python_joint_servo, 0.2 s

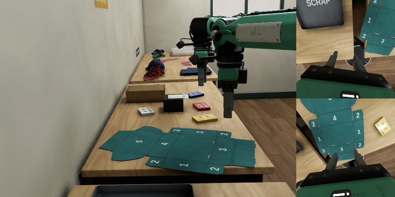R joints 100 16 -90 89 99 -92 74, 582 12 1065, 0 0 -100, -1 -100 0, 53. L joints 130 70 -123 122 104 -88 48, 456 359 1062, -1 0 -100, -1 -100 0, 53. Torso joints 630. Base. Camera 403 1151 1316, 33 -91 -26, -94 -32 -5
right.servo_j([1.741, 0.273, -1.575, 1.557, 1.729, -1.612, 1.293])
right.gripper.move(0.053)
left.servo_j([2.274, 1.224, -2.139, 2.136, 1.817, -1.543, 0.836])
left.gripper.move(0.053)
torso.move(0.630)
base.move(0.000, 0.000, 0.000)

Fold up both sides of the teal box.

right.servo_j([1.702, 0.374, -1.594, 1.631, 1.690, -1.587, 1.272])
right.gripper.move(0.040)
left.servo_j([2.166, 1.129, -2.127, 2.073, 1.781, -1.444, 0.847])
left.gripper.move(0.040)
